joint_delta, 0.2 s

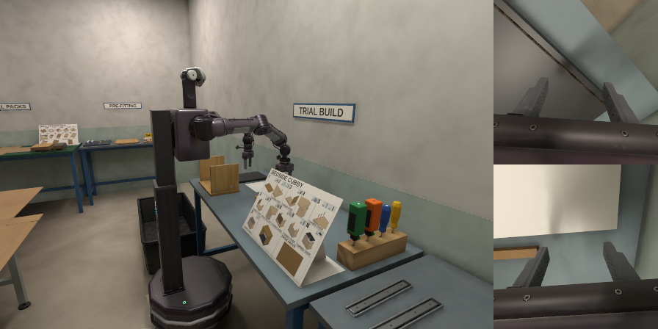R joints 93 1 -129 47 -62 28 51, 622 -87 50, 0 -1 -100, 100 2 0, 70. L joints 93 46 -110 79 -73 5 73, 544 311 68, 0 1 -100, 77 64 0, 70. Torso joints 730. Base. Camera -243 -1407 556, 40 88 -24, 91 -41 0

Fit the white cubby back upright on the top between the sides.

R503504503506500497502500 L502417491460506520455500 T499 B500500500
